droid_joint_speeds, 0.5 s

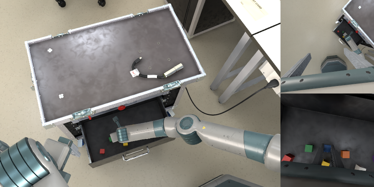R joints 52 13 -83 31 53 -54 81, 729 -293 19, 18 -21 -96, -76 -65 0, 24. L joints 117 -4 -85 26 100 -115 33, 722 40 799, 0 0 -100, 0 -100 0, 128. Torso joints 394. Camera 539 32 1485, 11 -38 -92, -94 -33 2

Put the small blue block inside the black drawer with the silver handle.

[0.00, 0.00, 0.00, 0.00, 0.00, -0.01, 0.00, 0.70, 0.00, 0.00, 0.00, 0.00, 0.00, 0.00, 0.00, 0.00, 0.000]
